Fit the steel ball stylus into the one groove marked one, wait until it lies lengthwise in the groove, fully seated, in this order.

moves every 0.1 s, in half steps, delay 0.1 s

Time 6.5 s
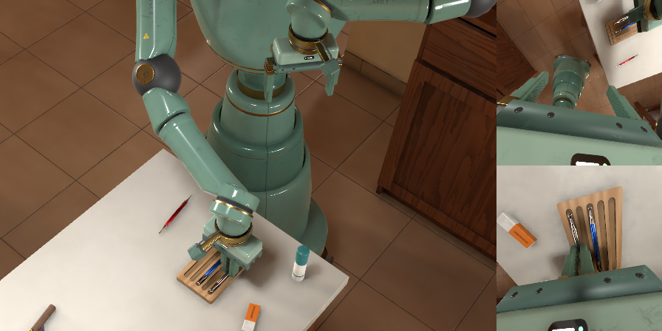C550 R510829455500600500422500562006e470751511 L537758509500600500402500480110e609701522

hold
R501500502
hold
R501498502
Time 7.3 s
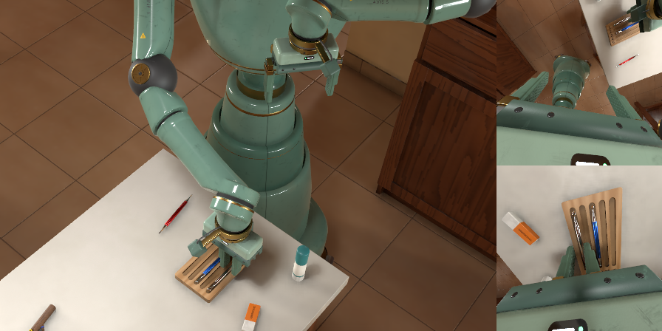C550 R510825455500600500422500562018e468751511 L537758509500600500402500480110e609701522

R500434500
R500434500
R500444500
R500458500
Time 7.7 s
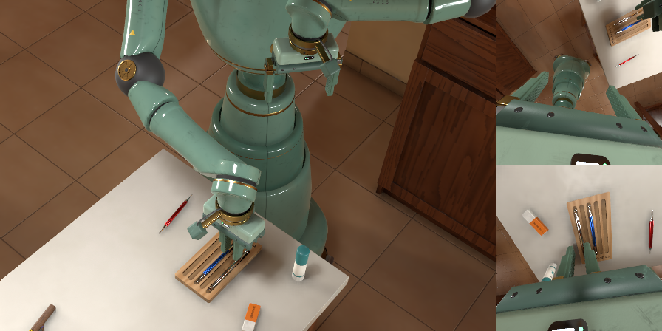C550 R510811455500600499422501562018e462749510 L537758509500600500402500480110e609701522

R500476500
R501492502
hold
hold
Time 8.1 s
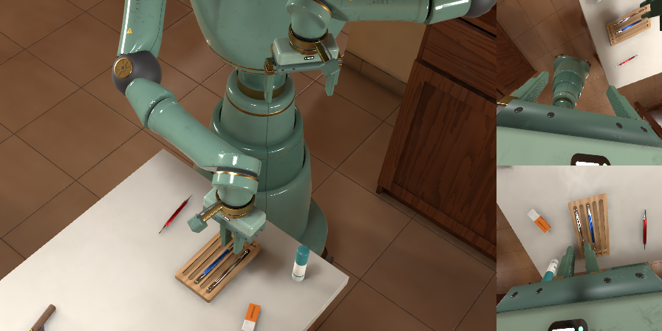C550 R509807455500600499422500562018e461747509 L537758509500600500402500480110e609701522

hold
hold
hold
hold
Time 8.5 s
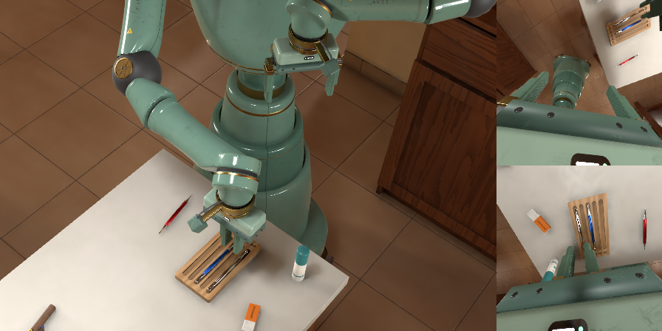C550 R510807455500600500422500562018e461747509 L537758509500600500402500480110e609701522

hold
hold
hold
hold
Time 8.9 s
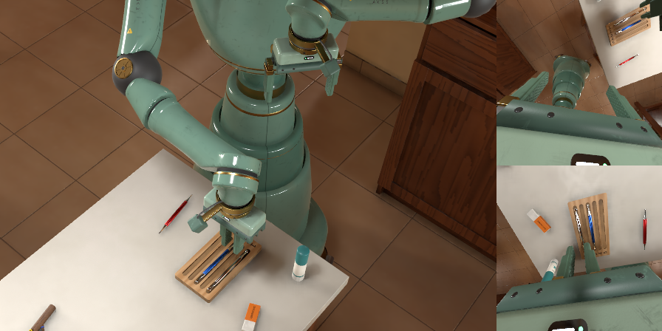C550 R510807455500600500422500562018e461747509 L537758509500600500402500480110e609701522

hold
hold
hold
hold
